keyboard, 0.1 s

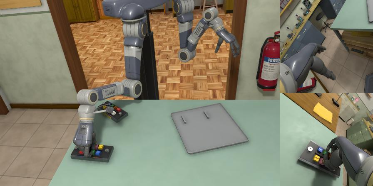R -295 745 699, 0 100 0, -23 0 -97, 5, tips 17 33 107, 18 60 108, 7 45 62, -10 43 56, -22 42 51. L 419 637 1274, 0 100 0, -73 0 69, 96, tips 15 12 123, 21 -106 124, 4 -106 125, -13 -107 122, -28 -104 102. Base. Camera 775, -7 55 83, 99 12 0

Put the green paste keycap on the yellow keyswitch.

R> x5 thumb 0 -3 1 index -1 3 2
